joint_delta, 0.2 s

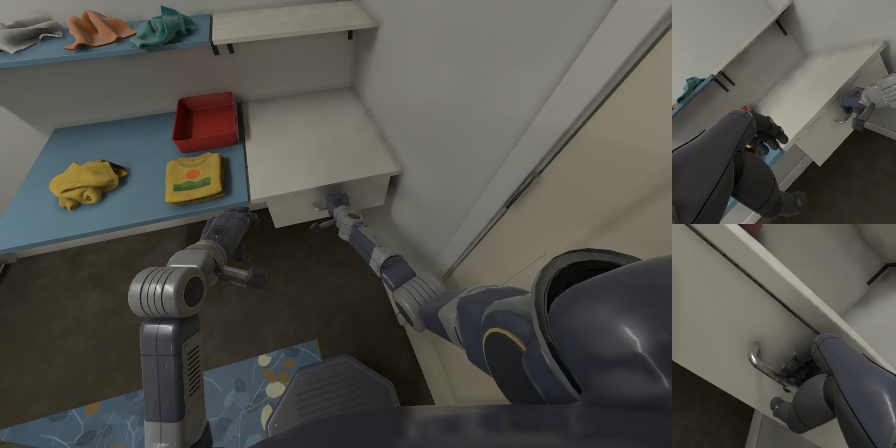R joints 3 30 -22 37 -55 -10 71, 678 -157 659, 42 0 -91, 91 1 42, 14, tips 13 30 123, 19 62 125, 5 56 123, -12 60 121, -27 63 109. L joints -22 -1 9 129 6 -70 -6, 437 83 922, 32 -12 -94, -88 32 -34, 63, tips 14 -8 124, 21 -85 126, 4 -86 125, -13 -86 122, -27 -88 109. Torso joints 557. Base. Head -15 55. Camera 101 -28 1408, 55 -14 -82, -26 -97 -1

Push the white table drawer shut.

R498508500493503501499511t502498501i502503501m499516503r500504501l500504500 L500501500499500500500499t500500500i500500500m500500500r500500500l500500500 B500500500
